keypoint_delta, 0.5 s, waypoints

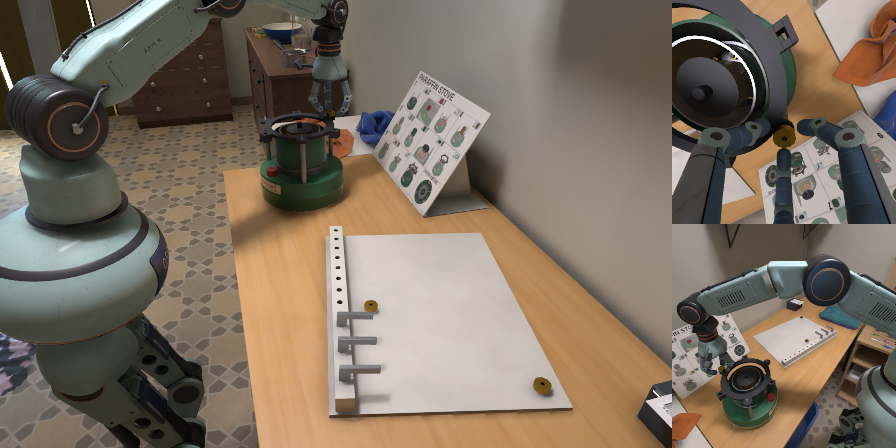R -20 425 1265, 0 100 0, 80 0 60, 36, tips 0 -27 147, 22 13 146, -23 13 147. Base. Camera 644, 0 53 85, 100 1 0

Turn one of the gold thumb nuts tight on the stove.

R499500500553500483450500518i500500500m500500500 B500500500
